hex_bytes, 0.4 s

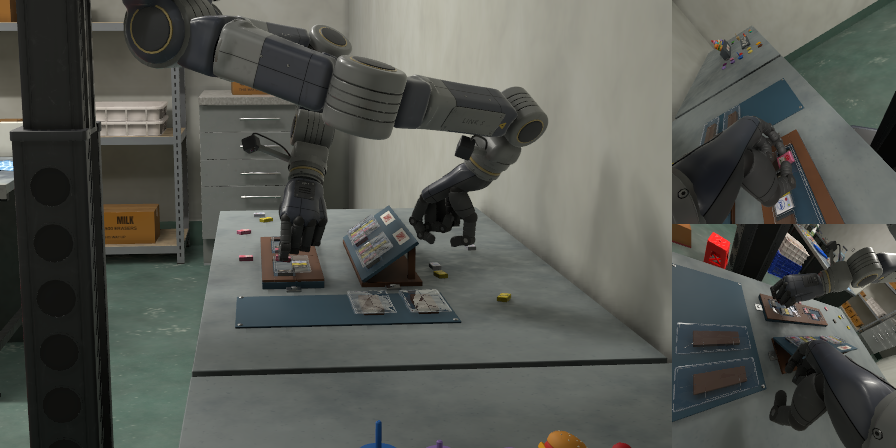R 167 329 1499, 0 100 0, -78 0 62, 17, tips 17 25 106, 17 69 108, 7 44 74, -10 40 66, -21 39 60. L -87 372 1593, -20 98 2, -8 -3 100, 4, tips 18 -33 107, 19 -59 108, 6 -45 65, -10 -42 58, -22 -41 52. Base. Camera 407, 0 19 98, 100 0 0

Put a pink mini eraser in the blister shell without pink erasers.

7FD8107FD800800800D3D8008008008008008008008008008008008008008008007FB81B8227FC8027D4FFF800800800800800800800800800800800800800800800800800800
